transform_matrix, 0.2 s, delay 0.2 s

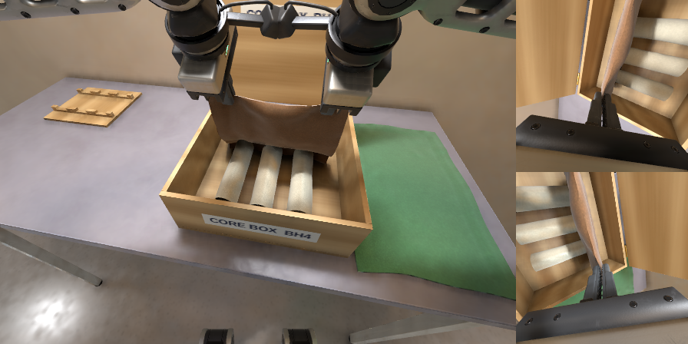R 438 -118 203, 48 -9 -87, 86 -16 49, 4. L 470 53 204, 48 -9 -87, -85 16 -49, 4. Base. Head 0 49. Camera 118 0 398, 66 0 -75, 0 -100 0
right matrix: 0.184 0.857 0.482 0.438 0.983 -0.161 -0.088 -0.118 0.002 0.490 -0.872 0.203; gripper: 0.004
left matrix: -0.189 -0.854 0.485 0.470 -0.982 0.164 -0.094 0.053 0.000 -0.494 -0.870 0.204; gripper: 0.004
base: 0.000 0.000 0.000
head: -0.002 0.850

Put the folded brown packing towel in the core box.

right matrix: 0.184 0.897 0.403 0.398 0.983 -0.169 -0.073 -0.112 0.002 0.409 -0.912 0.164; gripper: 0.001
left matrix: -0.190 -0.896 0.401 0.430 -0.982 0.176 -0.073 0.061 -0.005 -0.407 -0.913 0.164; gripper: 0.002
